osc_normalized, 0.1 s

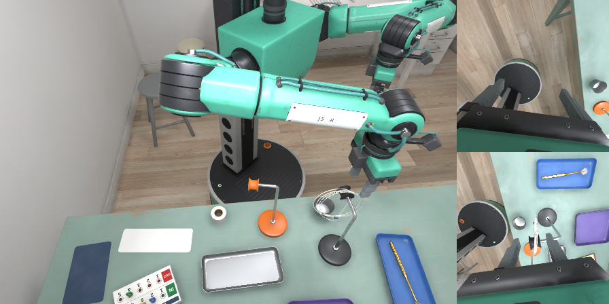R 559 -284 252, 1 0 -100, 77 -64 0, 51. L 424 54 234, 0 -1 -100, 37 -93 1, 110. Camera 625 -743 803, -49 43 -76, 70 71 -5

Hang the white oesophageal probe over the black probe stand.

[-0.038, 0.031, 0.078, 0.000, 0.000, 0.000, -0.17, 0.000, 0.000, 0.000, 0.000, 0.000, 0.000, -1.00]
